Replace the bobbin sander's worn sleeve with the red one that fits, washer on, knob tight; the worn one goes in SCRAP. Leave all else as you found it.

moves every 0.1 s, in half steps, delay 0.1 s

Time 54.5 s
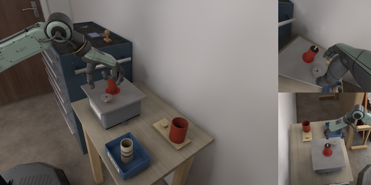C535 R469594396500600501590500543084t519505649i531608650m508608650r487548579e362559363

R500520500
hold
hold
hold
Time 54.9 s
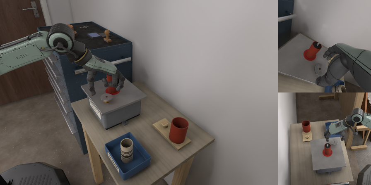C535 R469599396500600500590500543084t519505649i531608650m508608650r487548579e361559363

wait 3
R500512500t500504500i500496500m500497500
R500524500t500508500i500492500m500493500
R500530500t500511500i500490500m500490500
R501530498t500511500i500489500m500489500
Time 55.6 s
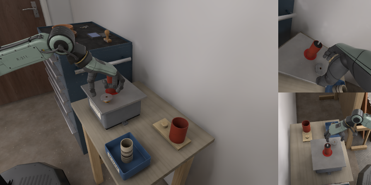C535 R469602396500600500590500543077t519508649i531604650m508605650r487548579e360559363

R499526497t500511500i500489500m500489500
R501520498t500510500i500489500m500489500
R500512500t500509500i500489500m500489500
Rt500509500i500495500m500495500
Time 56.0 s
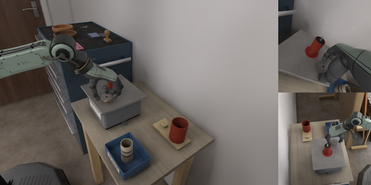C535 R469608395500600500591500543049t519522649i531590650m508591650r487548579e360559363

Rt500498500i499500500m500499500
Rt501505499i499498499m500498499r500500499
Rt501511498i499494499m500494498r500500496
Rt502516497i499492499m500492498
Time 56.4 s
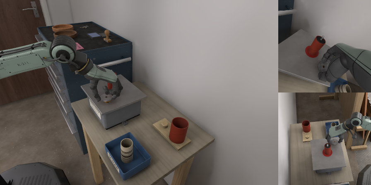C535 R469608396500600500591500543045t519523649i531587650m508587650r487548579e360559363

Rt501515497m500493498r500500496
Rt501517497i499491499m500491498r500500497
Ri499491498r500500497
Rr500501497
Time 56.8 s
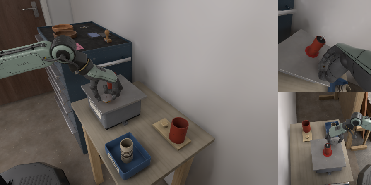C535 R469608396500600500591500543042t520525648i531586650m508586650r487548574e360559363

Rr500501497
hold
R500498500r500501497
R500488500
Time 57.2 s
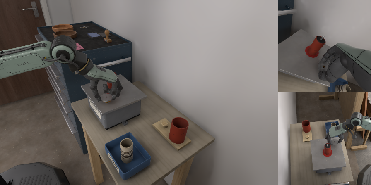C535 R469608396500600500591500543041t519525649i531585650m508586650r487549571e360559363

R500476500
R502456501r500502498
R501440503
R501422507
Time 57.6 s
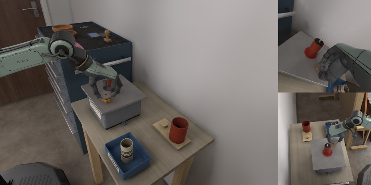C535 R469603396500600500591500543041t519525649i531585650m508586650r487551568e360559363

R501416512
R504428522
R506448532
R508472547
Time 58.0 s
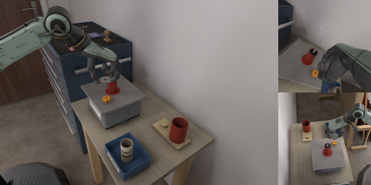C535 R469586398500600500591500542041t519525649i531585650m508586650r487552567e365558364

R509490558
R509498565
R509502565
R509510549
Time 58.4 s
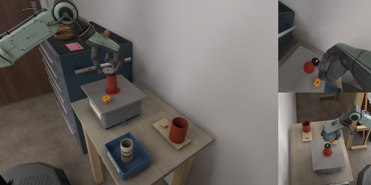C535 R471582411500600500591500543041t519525649i531585650m508586650r487552567e371557368

R504514527
R502510510
hold
hold
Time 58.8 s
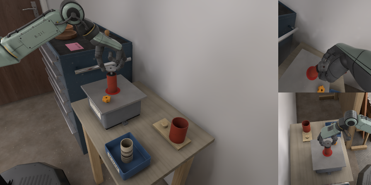C535 R473585418500600500591500542041t519525649i531585650m508586650r487552567e373556370

hold
hold
hold
R500502500
R502504501
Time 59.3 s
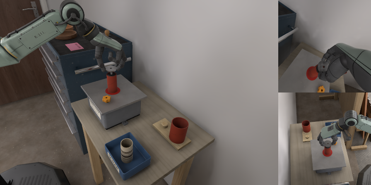C535 R473585418500600500591500543041t519525649i531585650m508586650r487552567e372557370

R504508502
R502510501
R500510500
R500510500
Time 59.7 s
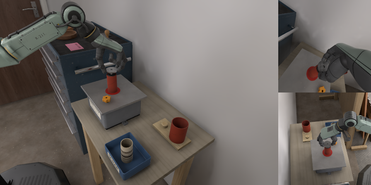C535 R473587418500600500590500543041t519525649i531585650m508586650r487552567e372557370

R500510500
R500512500
R498512499
R498510499
